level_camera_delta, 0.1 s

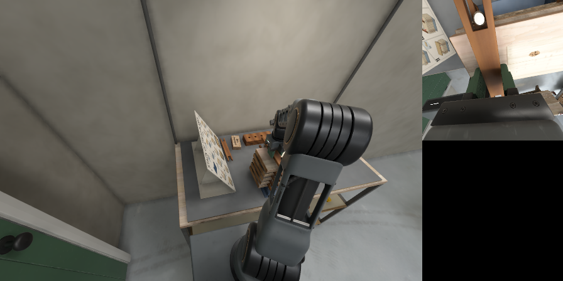R 291 551 463, 8 100 1, 98 -8 21, 31. Base. Head -12 46. Camera 817, 0 72 70, 100 0 0

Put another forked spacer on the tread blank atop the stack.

R500515501500500500469 B500500500 E500500
